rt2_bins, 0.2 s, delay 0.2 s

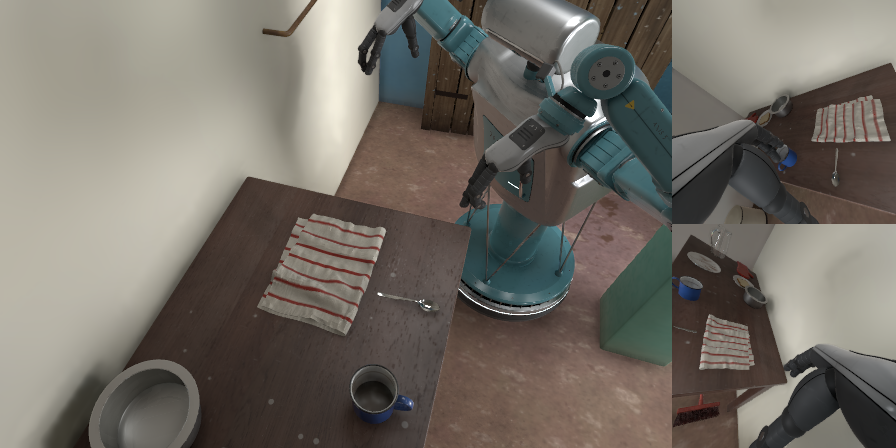R 463 -132 346, 0 0 -100, 100 0 0, 96, tips 15 -12 123, 21 106 124, 4 106 125. L 498 272 340, 0 0 -100, -100 0 0, 92, tips 15 12 123, 19 -106 124, 4 -84 123. Camera 925 627 903, -23 -58 -78, -90 43 -5

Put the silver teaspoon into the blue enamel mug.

0 128 128 128 128 128 128 0 128 128 128 128 128 128 128 128 128 128 128 128 128 128 128 64 128 128 128 128 128 128 128 127 128
